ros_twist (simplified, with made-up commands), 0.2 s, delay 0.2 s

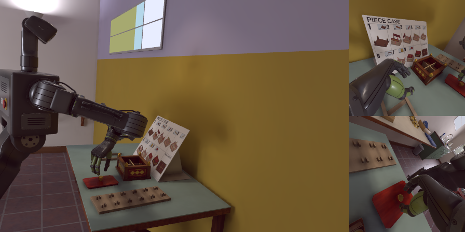R 298 -145 63, -2 7 -100, -94 -34 0, 38, tips 15 21 124, 24 73 125, 6 73 125, -10 40 66, -21 39 59. L 513 119 138, -38 -60 -70, -83 56 -3, 34, tips 15 -22 125, 23 -71 126, 6 -71 126, -10 -40 66, -22 -39 60. Base. Camera -259 -1228 535, 66 73 -15, 75 -66 10

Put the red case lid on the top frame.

right_twist: {linear: {x: 0.000, y: -0.006, z: -0.060}, angular: {x: 0.00, y: 0.00, z: 0.00}}
right_gripper: {position: 0.038}
right_thumb: {thumb_x: 0.000, thumb_y: 0.000, thumb_z: 0.000}
right_index: {index_x: 0.000, index_y: 0.000, index_z: 0.000}
right_middle: {middle_x: 0.000, middle_y: 0.000, middle_z: 0.000}
right_ring: {ring_x: 0.000, ring_y: 0.000, ring_z: 0.000}
right_little: {little_x: 0.000, little_y: 0.000, little_z: 0.000}
left_twist: {linear: {x: 0.000, y: 0.000, z: 0.000}, angular: {x: 0.00, y: 0.00, z: 0.00}}
left_gripper: {position: 0.034}
left_thumb: {thumb_x: 0.000, thumb_y: 0.000, thumb_z: 0.000}
left_index: {index_x: 0.000, index_y: 0.000, index_z: 0.000}
left_middle: {middle_x: 0.000, middle_y: 0.000, middle_z: 0.000}
left_ring: {ring_x: 0.000, ring_y: 0.000, ring_z: 0.000}
left_little: {little_x: 0.000, little_y: 0.000, little_z: 0.000}
cmd_vel: {linear: {x: 0.000, y: 0.000}, angular: {z: 0.00}}
